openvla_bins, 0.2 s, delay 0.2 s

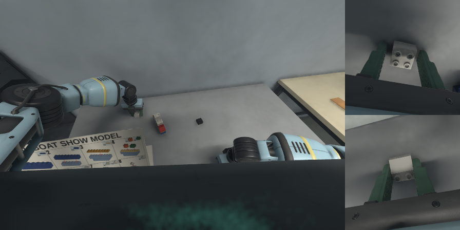R 245 241 552, 0 59 81, -99 14 -10, 31. L -226 -5 733, 0 58 81, 100 -3 2, 48. Base. Head -2 54. Camera 602, 0 -59 -81

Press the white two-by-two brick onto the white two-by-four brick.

128 128 128 128 128 128 0 128 128 128 128 128 128 1 128 128 128 128 128
